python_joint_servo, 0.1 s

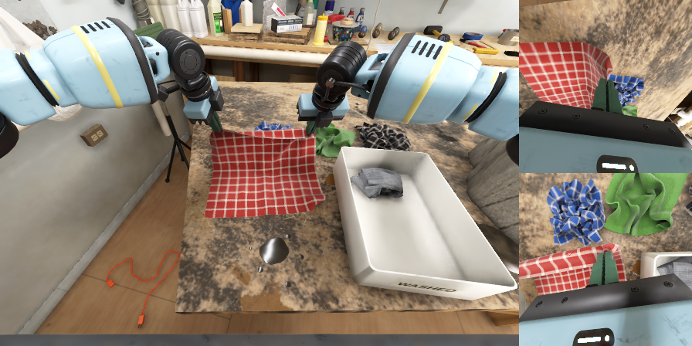R joints 123 27 -97 79 -100 73 -128, 664 -149 155, 40 3 -92, 6 -100 -1, 2. L joints 127 23 -101 71 96 -71 127, 660 121 166, 28 -14 -95, 94 -17 30, 2. Torso joints 424. Base. Head 0 47. Camera 185 0 482, 68 0 -73, 0 -100 0
right.servo_j([2.152, 0.472, -1.694, 1.382, -1.748, 1.268, -2.242])
right.gripper.move(0.002)
left.servo_j([2.215, 0.402, -1.763, 1.248, 1.668, -1.235, 2.221])
left.gripper.move(0.002)
torso.move(0.424)
base.move(0.000, 0.000, 0.000)
head.move(0.000, 0.821)

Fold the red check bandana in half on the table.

right.servo_j([2.145, 0.466, -1.698, 1.371, -1.758, 1.258, -2.246])
right.gripper.move(0.000)
left.servo_j([2.206, 0.394, -1.763, 1.231, 1.663, -1.229, 2.213])
head.move(0.000, 0.823)
